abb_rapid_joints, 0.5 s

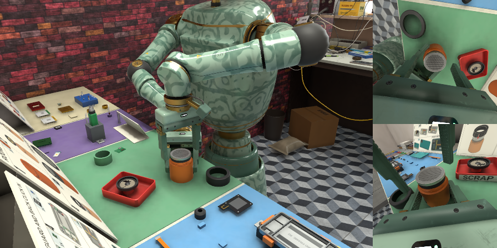R joints 79 -14 -109 74 -1 -50 -68, 498 287 31, 62 73 -27, 76 -65 -1, 63. L joints 118 55 -114 106 124 -93 160, 499 287 85, 1 0 -100, 99 -12 1, 85. Torso joints 249. Base. Camera 902 844 478, -55 -72 -42, -78 62 -3
T_ROB_R: MoveAbsJ [79.1,-14.1,-108.6,74.0,-0.8,-49.9,-67.7], vmax, fine, tool0;
T_ROB_R: g_MoveTo 63.2;
T_ROB_L: MoveAbsJ [118.1,54.6,-113.7,106.3,123.6,-92.8,159.9], vmax, fine, tool0;
T_ROB_L: g_MoveTo 84.5;
Set_torso [249.4];
Set_base [0.0,0.0,0.0];

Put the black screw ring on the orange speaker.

T_ROB_R: MoveAbsJ [79.1,-14.1,-108.6,73.9,-0.8,-49.7,-67.7], vmax, fine, tool0;
T_ROB_R: g_MoveTo 53.5;
T_ROB_L: MoveAbsJ [121.9,68.8,-115.0,115.7,123.1,-97.7,157.8], vmax, fine, tool0;
Set_base [0.1,0.0,0.0];
